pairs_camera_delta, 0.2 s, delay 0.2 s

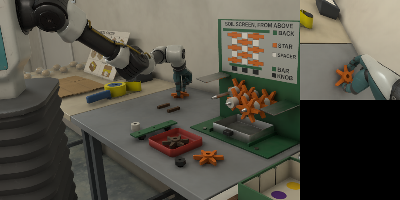R 142 -41 1610, 8 95 29, 30 -30 91, 51, tips 15 13 124, 24 79 125, 6 80 125, -10 41 66, -21 39 60. Base. Camera 480, -8 -95 -30

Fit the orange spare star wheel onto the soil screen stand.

position x=+0 y=+8 z=+2 rotation rx=-0.1 ry=+0.9 rz=+0.4 grip=-6 thumb thumb_x=+0 thumb_y=+3 thumb_z=+0 index index_x=+0 index_y=-5 index_z=+0 middle middle_x=+0 middle_y=-3 middle_z=+0 ring ring_x=+0 ring_y=+0 ring_z=+0 little little_x=+0 little_y=+0 little_z=+0 | base forward=+0 left=+0 turn_left=+0.0
